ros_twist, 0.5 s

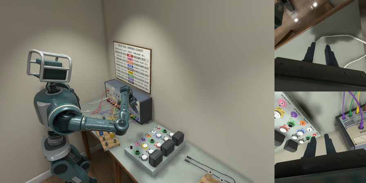R 554 -120 1061, 37 -3 -93, 5 100 -1, 25. L 221 556 833, 20 -13 -97, 57 82 1, 28. Base. Camera 18 -1103 1779, 44 78 -44, 86 -50 -2

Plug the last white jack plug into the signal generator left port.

right_twist: {linear: {x: 0.000, y: 0.000, z: 0.000}, angular: {x: 0.00, y: 0.00, z: 0.00}}
right_gripper: {position: 0.025}
left_twist: {linear: {x: 0.060, y: -0.049, z: 0.063}, angular: {x: -0.07, y: -0.10, z: -0.14}}
left_gripper: {position: 0.028}
cmd_vel: {linear: {x: 0.000, y: 0.000}, angular: {z: 0.000}}
